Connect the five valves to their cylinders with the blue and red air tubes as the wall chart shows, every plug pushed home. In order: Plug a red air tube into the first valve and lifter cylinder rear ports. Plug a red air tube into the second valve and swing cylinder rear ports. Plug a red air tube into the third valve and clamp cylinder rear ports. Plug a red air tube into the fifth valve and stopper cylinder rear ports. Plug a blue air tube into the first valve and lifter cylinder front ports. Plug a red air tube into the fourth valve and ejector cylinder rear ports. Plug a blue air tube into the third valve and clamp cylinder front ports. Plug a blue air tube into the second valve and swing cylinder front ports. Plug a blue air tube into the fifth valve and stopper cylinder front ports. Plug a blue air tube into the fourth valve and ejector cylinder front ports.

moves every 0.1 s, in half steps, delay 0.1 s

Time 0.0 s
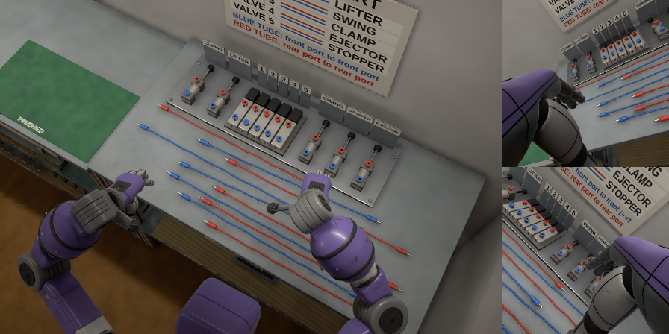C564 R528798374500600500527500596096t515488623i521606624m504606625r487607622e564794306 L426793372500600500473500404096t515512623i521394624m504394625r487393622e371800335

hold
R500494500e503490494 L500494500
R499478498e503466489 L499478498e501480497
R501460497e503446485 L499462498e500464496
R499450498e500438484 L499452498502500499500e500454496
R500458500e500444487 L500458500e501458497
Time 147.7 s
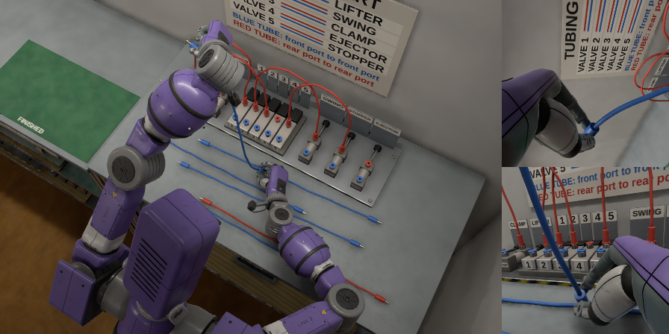C564 R499862426453566559551466579001t514535624i517558626m506544568r490540560e548829315 L466732439434564540448500414000t512463624i516440627m507454562r489457556e434746375

Rt503513496i501487496m500500497
hold
Rm500501498r500501498
hold
hold
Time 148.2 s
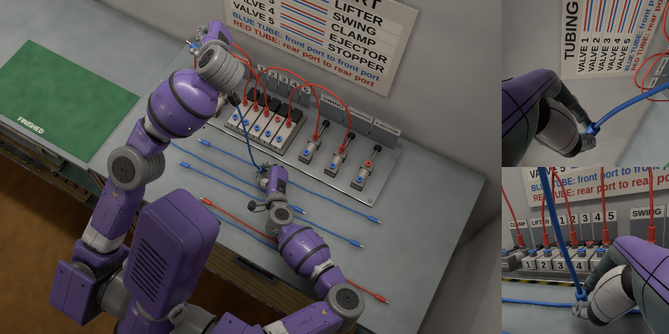C564 R499862426453566559551466579001t516535624i516558626m506544564r490541557e548829315 L466732439434564540448500414001t513463624i517441627m507454562r489457556e434746375

Rt501513496m500500499r499502499
hold
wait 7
L494508506
L488516511
R499498501500502500500 L477526519
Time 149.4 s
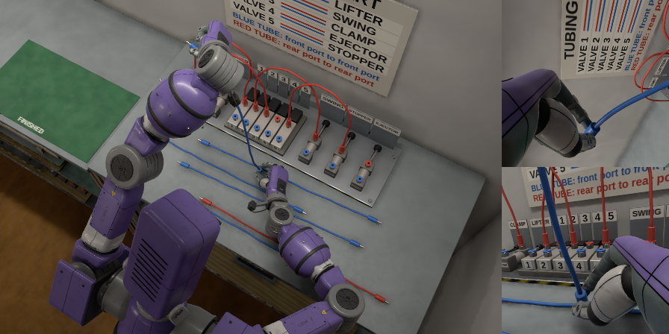C564 R499862426453566559551466579002t516534624i516558626m506545563r489543555e548829315 L465732440434564540448500414001t513463624i517441627m507454562r489457556e433746376

R497494500499502501500 L470532524
R497488500499502501500 L458540532t504486495i501516494
R497484500497504503500 L453544537499500499500t504487496i501514495
R497476500496506504500 L446542541497498494500t504485495i501517494
R494470500496508504500 L443538544496496487500t503487496i501513496
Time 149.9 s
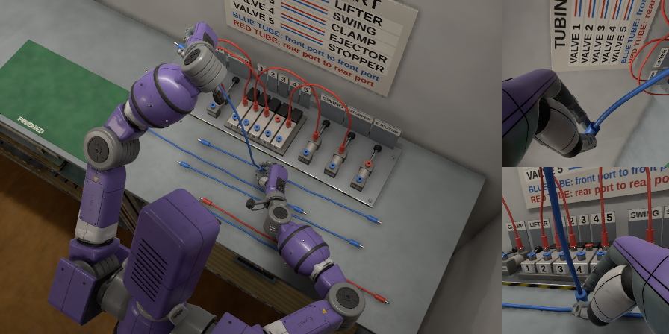C564 R499860426454566559554468578002t516534625i516558626m506545563r489543555e548828316 L456742448435564540448500414001t514463624i516441627m507454562r489457556e418750388

R494464500496510504500 L443534544492494477500
R494464500494510506500e501472513 L444532543489494472500e440520522
R496462501493510507500 L446532539489494469500
R496458501493510507500 L447532534489492466500
R493460501491512506500 L453536532489492466500
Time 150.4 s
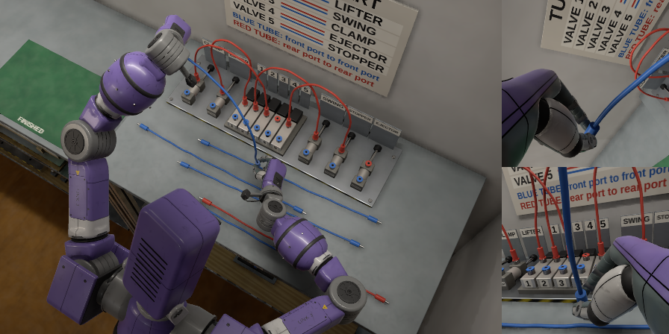C564 R497850426455567560562475575002t516534625i516558626m506545563r489543555e549822318 L442751458449580531453505412001t514463624i515441627m507454562r489457556e403756396

R493458501491512506500 L457540530489492466500
R493460501493512507500 L461544526491494467500
R494460500493512507500e494470520 L463546522491494467500
R494462500493514507500 L466550519489492466500
R496466501493514507500 L470554515488492467500
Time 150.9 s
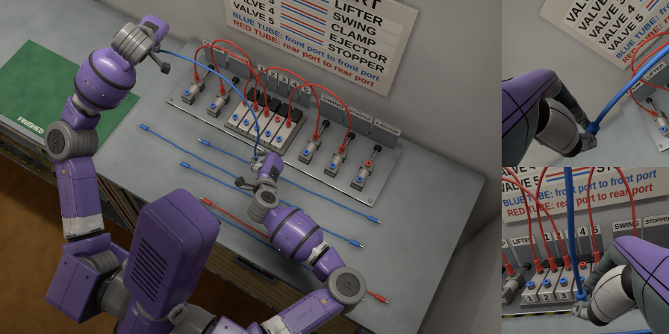C564 R496840426458568560571484568002t516534625i516558626m506545563r489543555e548815323 L432763465474594520462509408001t514463624i515441627m507454562r489457556e389766401

R496472501493512507500 L479562512489494469500
R496476501493512507500 L484570507491492467500t501487495i502514495
R496484501493512507500t500513496 L491574503491492467500e442552500
R500488500493512507500 L499578499488494467500
R500494500494510506500 L507584493488494467500t502485495i503515495
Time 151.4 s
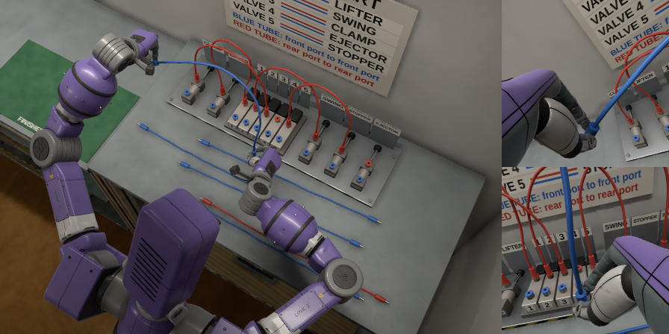C564 R495834426460569560579493561002t515534624i516558626m506545563r489543555e546811327 L429781467502599511471511405001t513464624i516441626m507454562r489457556e375779403

R500498500494508506500 L514584489491492467500t502487496i502514496
R500500500494508503500 L523582483491492467500
R500500500494506503500 L530578479489494469500t502486495i502515495
R500500500497506503500 L537576475489494469500t502487496i503514496
R500500500 L541572474488494467500e468534484
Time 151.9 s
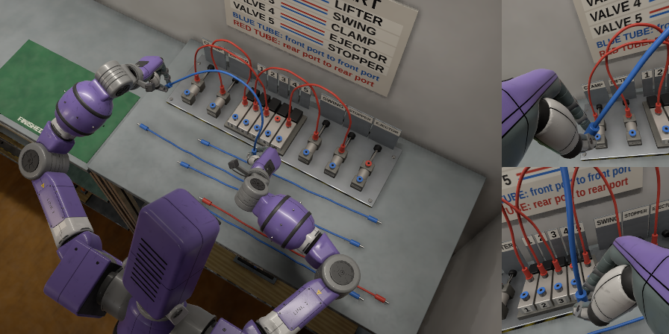C564 R495833426462571559583499555002t515534624i516558626m506545563r489543555e544810330 L435802462529596502480509402001t513464624i516441627m507454562r489457556e362793400

R500500500499502501500 L546566470488494467500e469526483
L551564467491494467500t502484495i502516494
R500500500 L553562466491492467500t502486496i501514495
L554560467489492469500t502487496
L556558466489494469500
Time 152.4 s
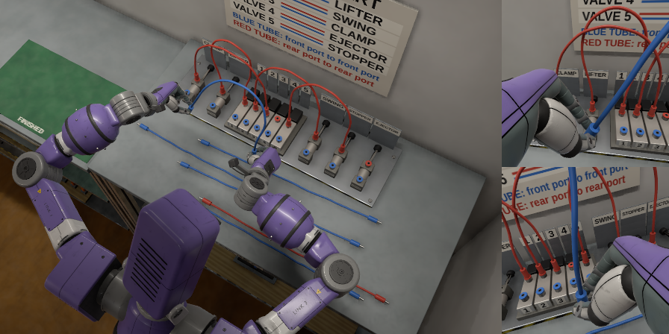C564 R495833426462571560584500554002t515534624i516558626m506545563r489543555e544810330 L449818454555583497488504401001t512463624i517441627m507454562r489457556e355801397

L554558464491494470500
L551554467493496476500
L544544471496498487500
L536534479
L524524485
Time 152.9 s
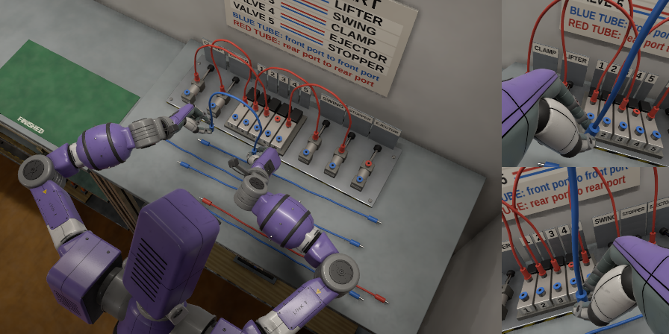C564 R495833426462571559584500554002t515534624i516558626m506545563r489543555e544810330 L463831445570571494492500400001t512464624i516441627m507454562r489457556e356807397

L513512493
hold
hold
hold
hold
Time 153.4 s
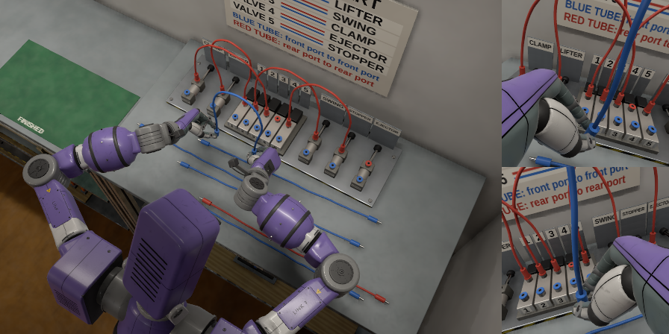C564 R495833426462571560584500554002t515534624i516558626m506545563r489543555e544810330 L465833444570571494492500400001t512464624i516441627m507454562r489457556e358809398

Lt504486495
hold
hold
hold
hold
hold
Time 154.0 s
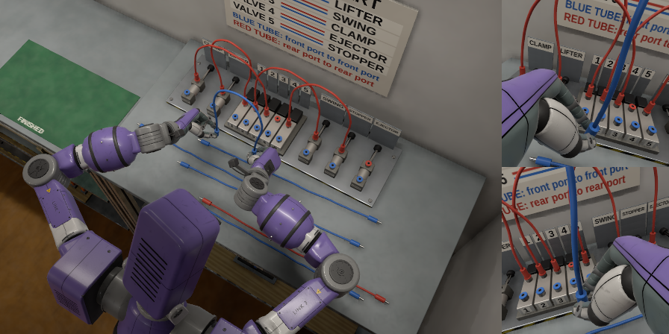C564 R495833426462571560584500554002t515534624i516558626m506545563r489543555e544810330 L465833444570571494492500400001t513463624i516441627m507454562r489457556e358809398

hold
hold
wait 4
R499500501 L499500501501498499500
R496500513500502500500 L498502510500496497500
R490502527e483494522 L495504521500494497500
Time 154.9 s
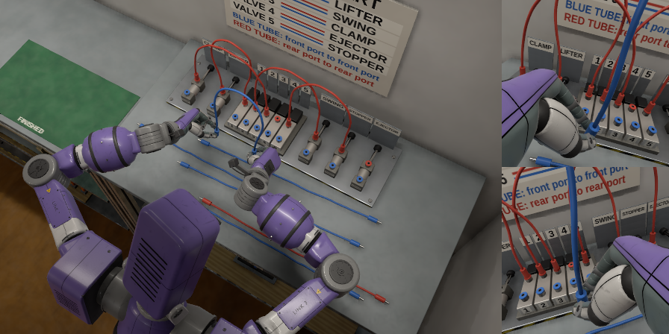C564 R495833426462571560584500554002t515534624i516558626m506545563r489543555e544810330 L465833444570571495492500400001t513463624i516441627m507454562r489457556e358809398

R482506545500502497500e471494533 L494506537499490496500e503498503
R478508558e460494545 L491508548499488496500
R475508566500502497500 L489508555500486494500
R476508567500504497500t502515495i503484494 L488510556500484494500
R473508570500504497500t502518494i504482493 L488508559499484493500
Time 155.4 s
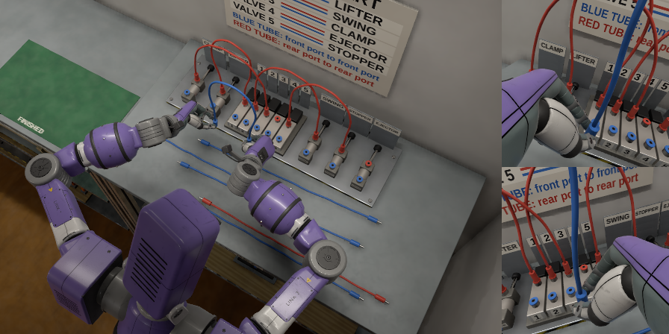C564 R491835438464572560585499553002t515535624i516558626m506545563r489543555e536809339 L463835454573568500501499400001t513463624i516441627m507454562r489457556e359810399

R475510569500504497500t502520493i504479491 L488510559500484494500
R473510570500504497500t502522492i503478490 L489512561500484494500
R473510570500504497500t503524491i501475489e427494543 L489512558500484494500i502515495
R473510570501504496500t505525490i501475488e420492541 L489512558499482493500t503483494i502517493
R475512566501502496500e416496540 L491514554500484494500t503487496i501514495
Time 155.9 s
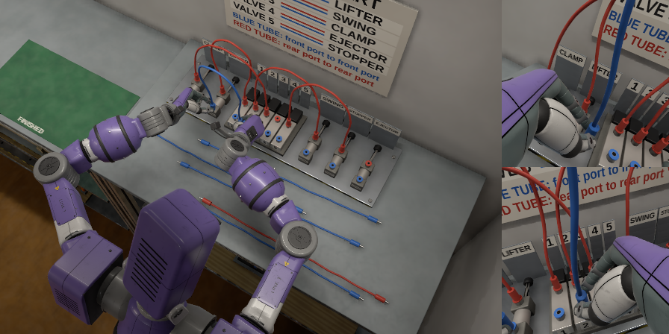C564 R484837457468573560587497550001t513535624i517557626m506545563r489543555e519809351 L461837470576564510515498401001t513463624i516441627m507454562r489457556e364812401

R479520553500502497500e425502528 L492522541501488496500t503486495i502515495
R485526539500502497500 L494528528500492497500t503487496i502513496
R493528521 L495526515
R497524508 L500518506
R500514503t504519494i503482493 L501510501
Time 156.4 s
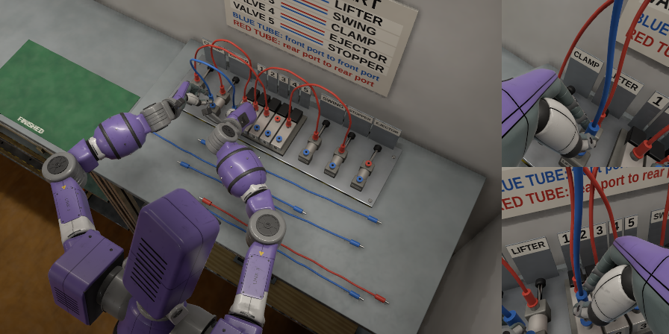C564 R480843469470574560587495549001t515535624i516557626m506545563r489543555e502810358 L459843480577561517524497403001t513463624i515441627m507454562r489457556e367815402

Rt503512497i502488496
Rt503513496
hold
Rt501514496
hold
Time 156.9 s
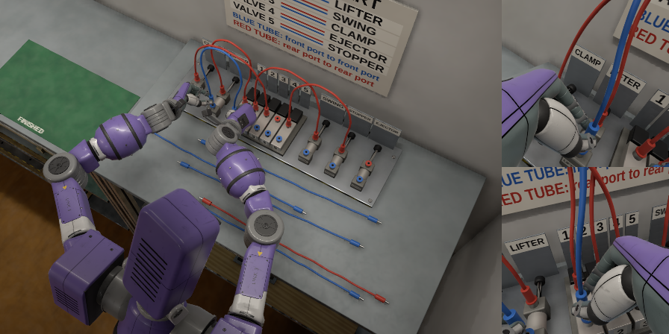C564 R480844469470574561587495549002t517534625i516557626m506545563r489543555e501811358 L459844480577561517524497403001t514464624i515441627m507454562r489457556e368816402

hold
hold
hold
hold
hold
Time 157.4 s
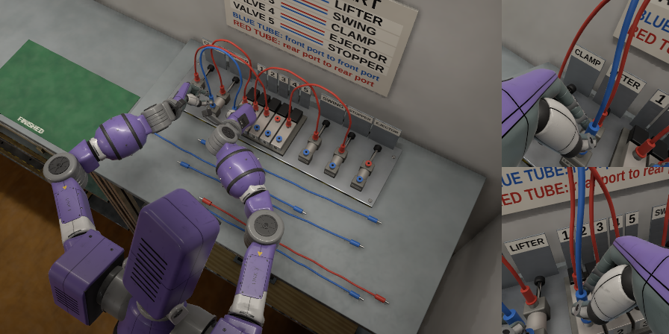C564 R480844469470574561587495548002t517534625i516558626m506545563r489543555e501811358 L459844480577561517524497403001t514464624i515441627m507454562r489457556e368816402

hold
hold
hold
Lt501487496i502514496
hold
Rt499513496
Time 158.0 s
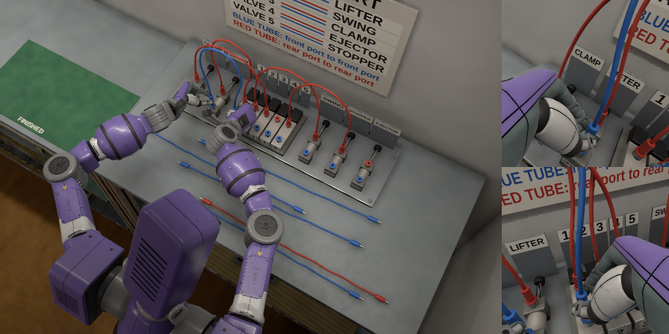C564 R480844469470574561587495548002t517534625i516558626m506545563r489543555e501811358 L459844480577561517524497403001t513463624i515441627m507454562r489457556e368816402

hold
hold
hold
hold
hold
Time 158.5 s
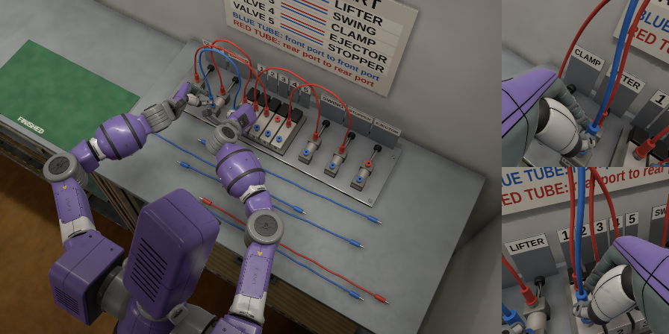C564 R480844469470574561587495548001t515535625i516558626m506545563r489543555e501811358 L459844480577561517524497403001t513464624i515441627m507454562r489457556e368816402

hold
hold
hold
hold
hold
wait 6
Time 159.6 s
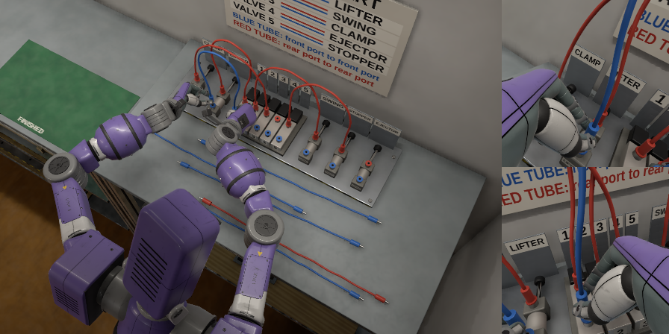C564 R480844469470574561587495548001t515535625i516558626m506545563r489543555e501811358 L459844480577561517524497403001t513463624i515441627m507454562r489457556e368816402

hold
Lt501487496i502515495
hold
hold
hold
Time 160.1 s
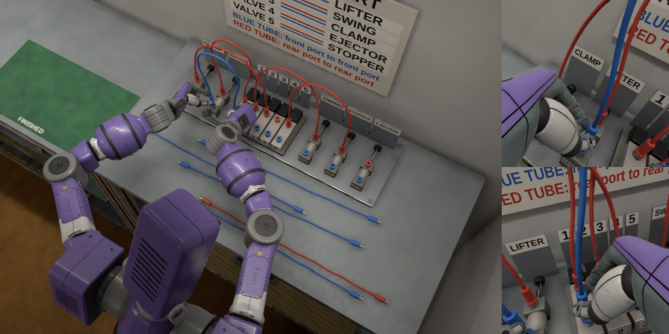C564 R480844469470574561587495548001t515535625i516558626m506545563r489543555e501811358 L459844480577561517524497403001t512464624i515441627m507454562r489457556e368816402

hold
hold
hold
hold
hold
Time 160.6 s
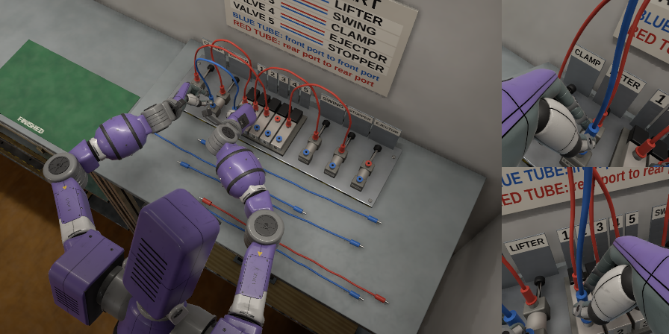C564 R480844469470574561587495548001t515535625i516558626m506545563r489543555e501811358 L459844480577561517524497403001t512464624i515441627m507454562r489457556e368816402

hold
hold
hold
hold
hold
hold
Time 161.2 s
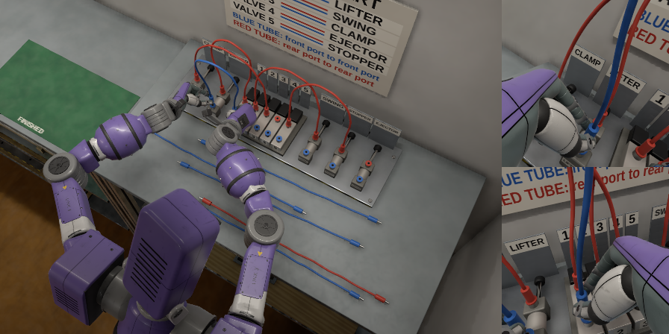C564 R480844469470574561587495548001t515535625i516558626m506545563r489543555e501811358 L459844480577561517524497403001t512464624i516441627m507454562r489457556e368816402

hold
hold
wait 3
R500504500494500500500 L500504500t503487496i502514495
R500506500490500501500 L500506500497500500500
R499506501490500501500 L500508500
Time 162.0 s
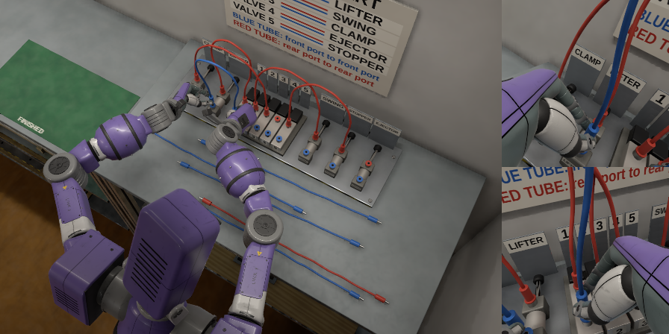C564 R480845469470575559587496549001t515535625i516558626m506545563r489544555e500811358 L459845480577561517524497403001t512464624i516442627m507454562r489457556e368816402

R500506500 L500506500
R500508500 L500510500
R500510500 L500510500
R500508500
L500504500
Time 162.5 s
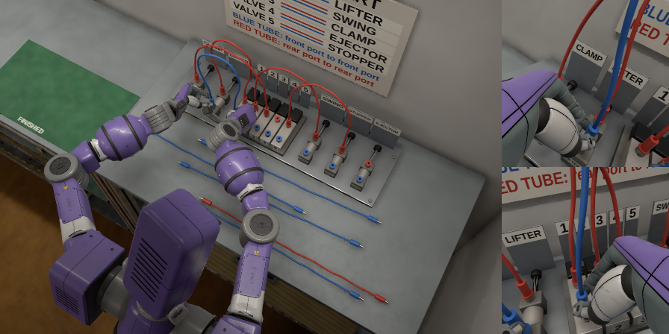C564 R480847469470577557587498549001t515535625i516558626m506545563r489543555e498811359 L459847480577561516524496403001t512464624i516442627m507454562r489457556e368817402

Rt502513496
hold
hold
hold
hold
